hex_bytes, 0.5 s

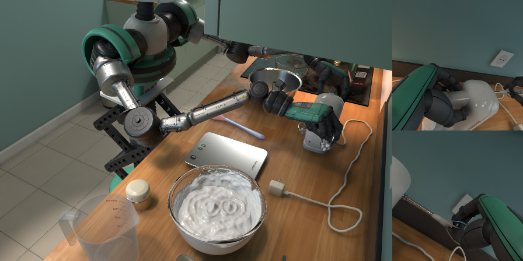R 352 486 603, 54 76 -35, 68 -64 -35, 0, tips 14 45 120, 24 51 124, 6 48 120, -11 43 55, -22 42 50. L 416 476 791, -35 50 -79, -91 0 40, 33, tips 13 -22 124, 19 -70 125, 4 -69 125, -12 -66 122, -28 -69 109. Base. Camera 632, 0 61 80, 100 0 0

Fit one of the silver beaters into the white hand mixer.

78580380B800800800FFF8008008008008008008008008008008008008008008007BC7F8784800800800B027FD82E8018007F07FC8008008008007E48007FE7DD801800800800
